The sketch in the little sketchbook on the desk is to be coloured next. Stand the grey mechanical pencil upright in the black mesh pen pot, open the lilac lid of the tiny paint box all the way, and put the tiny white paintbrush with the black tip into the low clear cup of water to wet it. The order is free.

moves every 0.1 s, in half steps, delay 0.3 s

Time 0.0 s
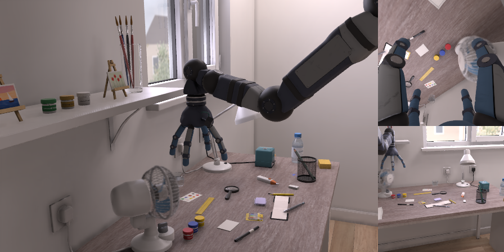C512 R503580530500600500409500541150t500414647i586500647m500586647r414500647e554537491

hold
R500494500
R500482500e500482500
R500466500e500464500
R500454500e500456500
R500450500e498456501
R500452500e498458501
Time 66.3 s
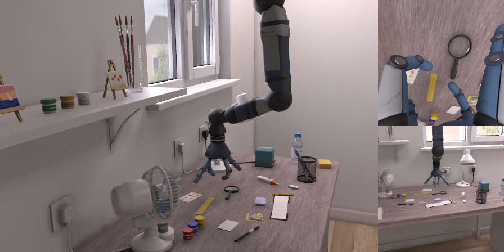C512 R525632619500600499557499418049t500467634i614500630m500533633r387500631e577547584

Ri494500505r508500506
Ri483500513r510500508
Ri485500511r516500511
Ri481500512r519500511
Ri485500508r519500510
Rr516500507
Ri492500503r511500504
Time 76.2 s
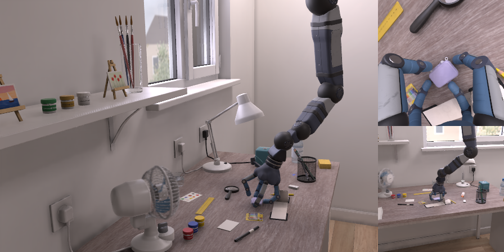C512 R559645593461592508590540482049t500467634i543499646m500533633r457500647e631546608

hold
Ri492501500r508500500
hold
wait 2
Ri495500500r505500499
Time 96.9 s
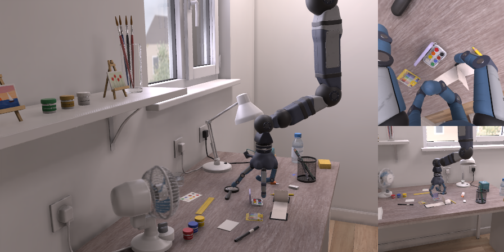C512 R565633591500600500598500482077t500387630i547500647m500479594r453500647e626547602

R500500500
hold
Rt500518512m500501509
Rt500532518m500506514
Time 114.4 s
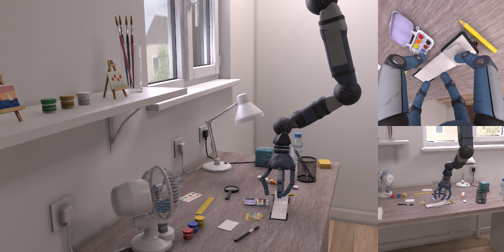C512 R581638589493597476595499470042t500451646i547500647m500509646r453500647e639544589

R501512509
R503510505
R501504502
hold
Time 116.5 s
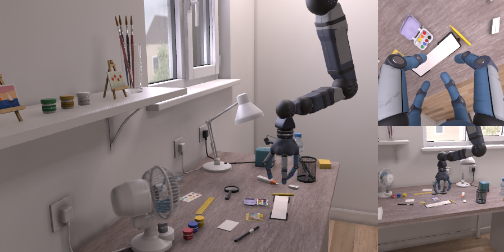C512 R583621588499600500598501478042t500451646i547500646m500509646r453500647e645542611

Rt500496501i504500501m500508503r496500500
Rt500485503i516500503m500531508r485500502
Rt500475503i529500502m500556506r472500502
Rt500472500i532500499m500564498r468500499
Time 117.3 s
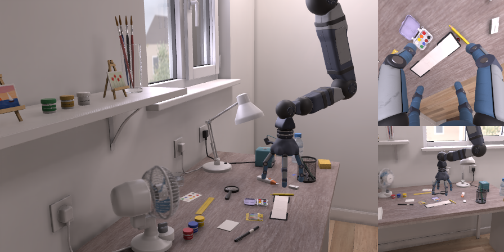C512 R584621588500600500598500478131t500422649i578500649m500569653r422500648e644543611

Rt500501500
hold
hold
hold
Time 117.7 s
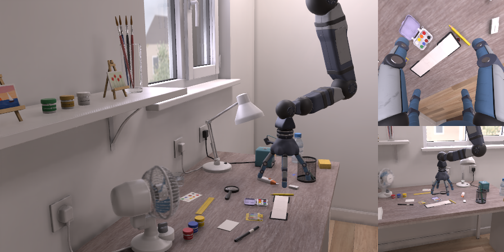C512 R584621588500600500598500478150t500412647i586500647m500586647r414500646e644543611

hold
hold
hold
hold
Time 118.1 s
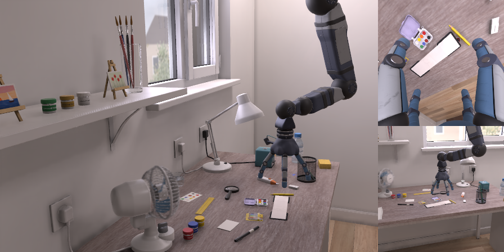C512 R584621588500600500598500478150t500414647i586500647m500586647r414500646e644543611

hold
hold
hold
hold
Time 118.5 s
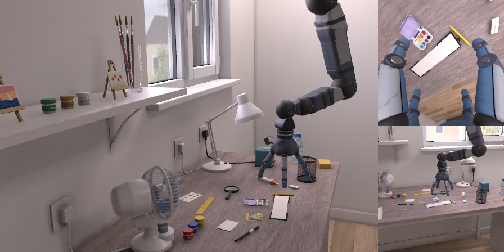C512 R584621588500600500598500478150t500414647i586500647m500586647r414500646e644543611

done
